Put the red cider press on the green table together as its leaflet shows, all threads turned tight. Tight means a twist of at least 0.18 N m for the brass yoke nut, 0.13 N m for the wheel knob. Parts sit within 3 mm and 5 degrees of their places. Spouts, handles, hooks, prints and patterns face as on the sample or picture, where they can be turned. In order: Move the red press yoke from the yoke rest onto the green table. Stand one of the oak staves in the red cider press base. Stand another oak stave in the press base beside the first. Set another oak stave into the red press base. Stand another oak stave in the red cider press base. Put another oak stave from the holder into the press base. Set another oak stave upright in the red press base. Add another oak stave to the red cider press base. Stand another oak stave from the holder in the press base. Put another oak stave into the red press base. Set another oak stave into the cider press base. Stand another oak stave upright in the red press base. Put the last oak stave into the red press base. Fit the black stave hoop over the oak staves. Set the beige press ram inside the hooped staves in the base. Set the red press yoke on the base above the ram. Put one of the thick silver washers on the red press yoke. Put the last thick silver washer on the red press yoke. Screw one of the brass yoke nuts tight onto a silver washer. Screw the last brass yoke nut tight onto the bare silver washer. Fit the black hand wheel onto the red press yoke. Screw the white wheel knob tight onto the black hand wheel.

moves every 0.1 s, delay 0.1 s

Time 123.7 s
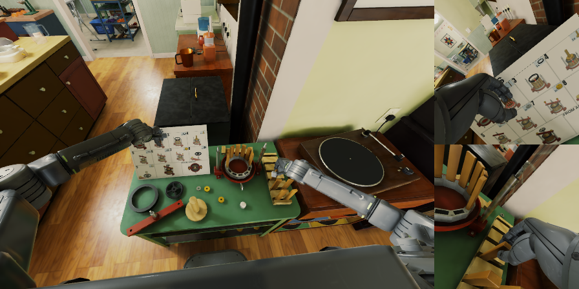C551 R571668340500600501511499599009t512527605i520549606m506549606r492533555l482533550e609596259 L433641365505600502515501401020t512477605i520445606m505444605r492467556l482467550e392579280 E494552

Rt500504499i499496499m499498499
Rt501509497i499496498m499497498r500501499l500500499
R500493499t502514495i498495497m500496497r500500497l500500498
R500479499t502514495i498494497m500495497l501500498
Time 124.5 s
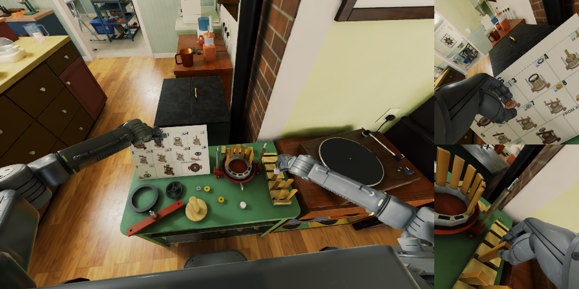C551 R571660340501600500504500600005t512529604i520546606m505547605r492533552l483533547e612592259 L433641365505600502515501401020t512477605i520445606m505444605r492467556l482467550e392579280 E494552

R483483500497476499500r500500498l500500498
R480487500497476498500
R478490500497476498500
R477492499497475498500t501512496r499501498l500501498
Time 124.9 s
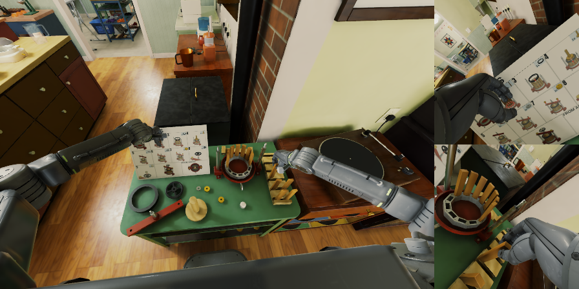C551 R565654340504600497477503597005t512529604i520546606m505547605r492533550l483533545e614587262 L433641365505600502515501401020t512477605i520445606m505444605r492467556l482467550e392579280 E494552

R476493499498475498500
R476494499498475498500
R475495499498475497500
R475496500498476497500
